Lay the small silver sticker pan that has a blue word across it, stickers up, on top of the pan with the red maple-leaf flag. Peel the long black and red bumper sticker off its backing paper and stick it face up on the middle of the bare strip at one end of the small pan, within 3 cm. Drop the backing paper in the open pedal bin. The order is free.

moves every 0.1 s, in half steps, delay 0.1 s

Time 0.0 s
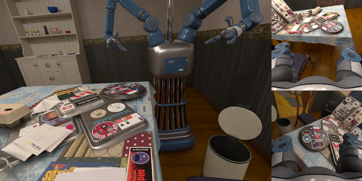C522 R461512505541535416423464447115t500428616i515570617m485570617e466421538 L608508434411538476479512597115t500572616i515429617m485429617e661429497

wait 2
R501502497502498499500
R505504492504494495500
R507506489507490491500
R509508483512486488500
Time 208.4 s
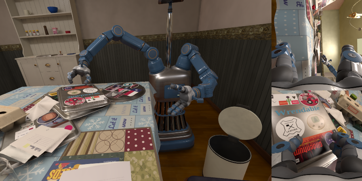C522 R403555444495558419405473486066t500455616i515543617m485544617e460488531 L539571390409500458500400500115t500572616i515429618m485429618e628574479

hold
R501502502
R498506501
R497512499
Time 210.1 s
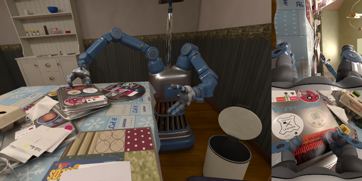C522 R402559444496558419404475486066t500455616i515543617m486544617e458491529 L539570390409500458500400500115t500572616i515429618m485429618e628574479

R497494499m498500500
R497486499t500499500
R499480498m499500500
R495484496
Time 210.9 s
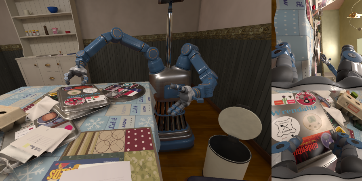C522 R399556442497559420404475486066t500454616i515543617m485544617e458492527 L539571390409500458500400500115t500572616i515429618m485429618e628574479

R482496490t500501500e499516475
R483500491e499516475
R488504491
R491514496
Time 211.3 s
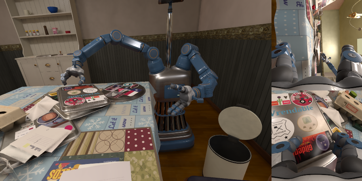C522 R395555440498560420404477486066t500455616i515543617m485544617e458496522 L539571390409500458500400500115t500572616i515429618m485429618e628574479

R495518499
R497516499e500508488
R497512499
R500508500
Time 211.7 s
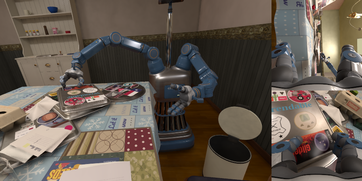C522 R394558439498559420404477486066t500455616i515543617m485544617e457499520 L539570390409500458500400500115t500572616i515429618m485429618e628574479

R500508500502502499500
Rt500499500m499499500
hold
hold
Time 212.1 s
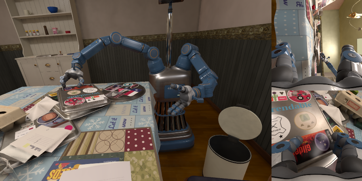C522 R394559439498560420403478486065t500456616i515543617m486544617e457499519 L539570390409500458500400500115t500572616i515429618m485429618e628574479

R498506501m498499500
R498504501
R500500500
R500498500m497499500
R500496500t500498500
R498492501t500499500
Rm499499501
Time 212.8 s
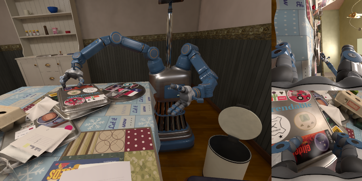C522 R394558439497560420404477486066t500455616i515543617m484543617e457498519 L539571390409500458500400500115t500572616i515429618m485429618e628574479

R500494500t500501500
R501482502m501500500
R503466505
R512458523501508497500
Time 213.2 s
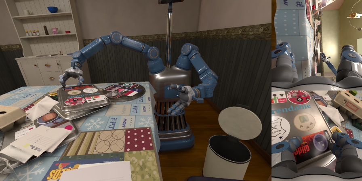C522 R393556439497560420404477486066t500455616i515543617m483543618e458497519 L539571390409500458500400500115t500572616i515429618m485429618e628574479

R518458543502516492500m501501500
R521460555504518491500
R522464557504520491500
R522464557505522490500
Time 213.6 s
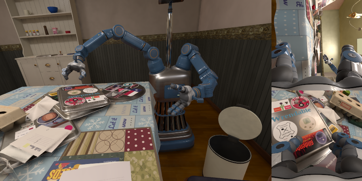C522 R397547447492561421402482495066t500455616i515543617m484543618e464484524 L539570390409500458500400500115t500572616i515429618m485429618e628574479

R525464557505520490500
R525464557503520489500
R524466556503520489500
R520472544505516492500
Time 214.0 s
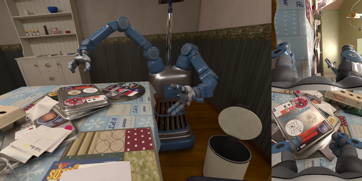C522 R403539460484564425401489512066t500455616i515543617m485543618e474471531 L539571390409500458500400500115t500572616i515429618m485429618e628574479

R514480531504510495500
R511486526501508495500
R509486527501510495500e528482492
R510484524502508496500e531482481
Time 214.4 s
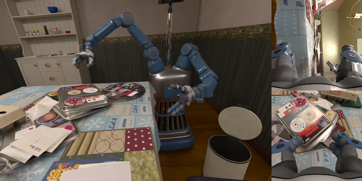C522 R406534468480567428402494521066t500455616i515543617m485543618e481465534 L539571390409500458500400500115t500572616i515429618m485429618e628574479

R510484517502506496500e526486482
R505490520502508496500e523488484
R507490519501508497500e524490481
R507490519501506497500e523492477
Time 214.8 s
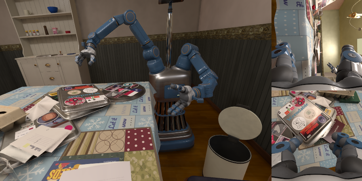C522 R408531472478568430404496526066t500455616i515543617m485543618e487461530 L539571390409500458500400500115t500572616i515429618m485429618e628574479

R506490517502506496500e521494473
R505488520502508496500e525494471
R509484523502508496500e530496464
R509484523502508499500e528498462
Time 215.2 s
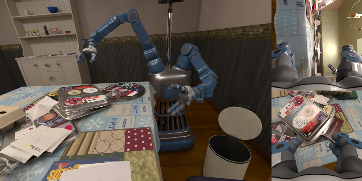C522 R410529476477570432405499531066t500455616i515543617m485543618e493459525 L539570390409500458500400500115t500572616i515429618m485429618e628574479

R504490514e517498478
hold
hold
hold
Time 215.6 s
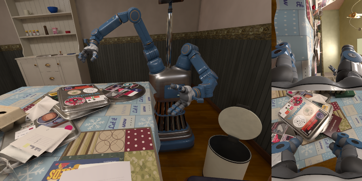C522 R411527479474570434407499536066t500455616i515543617m485543618e496459520 L539570390409500458500400500115t500572616i515429618m485429618e628574479

Rt500496500i500504500m500504500 L506488510
Rt500491500i500510500m500509500 L513474522
Rt500485500i500515500m500514500 L521462532e557486506
Rt500485500i500517500m500517500 L523456538e566478505
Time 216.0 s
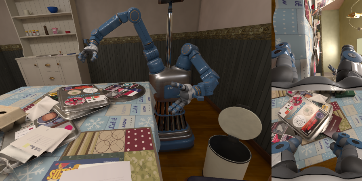C522 R411527479474570434407499536072t500452616i515546617m485546618e496459520 L541568392409500458500400500115t500572616i515429618m485429618e632573480

Rt500482500i500519500m500518500 L521456546e569470506
Rt500485499i500512500m500515499 L515460552500500496500e570456505
Ri500506500 L509468558503502489500e573422498
Rt500496499i500504499 L503476563507502484500e569384491
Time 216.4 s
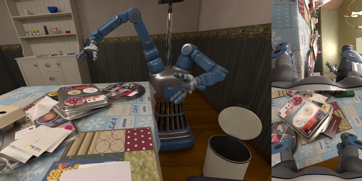C522 R411527479474570434407499536112t500432616i515567618m485567618e496459520 L545559401409501458498400500115t500572616i515429618m485429618e647566480

L500480566509500483500e554350489
Ri500502500 L498482567509502483500
L499484568510502482500
L501484567510500482500
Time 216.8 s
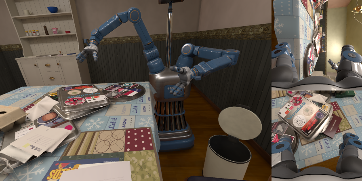C522 R411527479474570434407499536115t500428615i515571617m485571617e496459520 L546554416410515459486401494115t500572616i515429618m485429618e660535479

L500482566508500481500
L499482561506500483500e474380527
L501486548505500485500
L500490535505500490500
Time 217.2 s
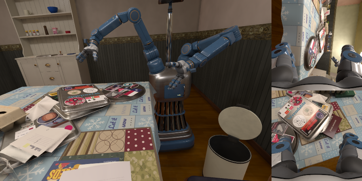C522 R411527479474570434407499536115t500428615i515571618m485571617e496459520 L546550430413529460473404488115t500572616i515429618m485429618e656501483

R500498500 L499494517
hold
L500500500
hold
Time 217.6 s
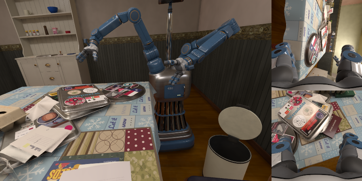C522 R411527479474570434407499536115t500428615i515571618m485571617e496459520 L546549435415534460469406486115t500572616i515429618m485429618e654494486

hold
hold
hold
hold
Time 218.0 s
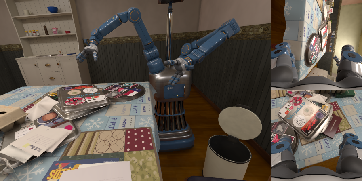C522 R411527479474570434407499536115t500428615i515571618m485571617e496459520 L546549435415534460469406486115t500572616i515429618m485429618e654494486

hold
hold
hold
hold
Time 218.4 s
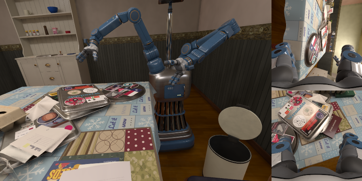C522 R411527479474570434407499536115t500428615i515571618m485571617e496459520 L546549435415534460469406486115t500572616i515429618m485429618e654494486

done
